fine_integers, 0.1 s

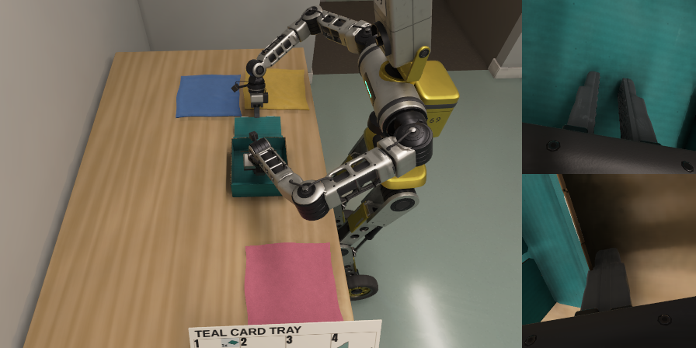R 421 -258 28, 2 42 -91, -3 -91 -42, 0. L 428 -14 17, -1 -35 -94, -100 2 0, 20. Base. Camera 484 865 1128, -4 -61 -79, -100 7 0
42135,-25834,2789,-27101,435,-133,0,42809,-1375,1730,20056,-20511,3602,1964,0,0,0

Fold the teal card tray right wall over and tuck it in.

42222,-23776,2188,-27079,375,-21,7,42803,-1444,437,20041,-20488,3554,1965,4,28,12
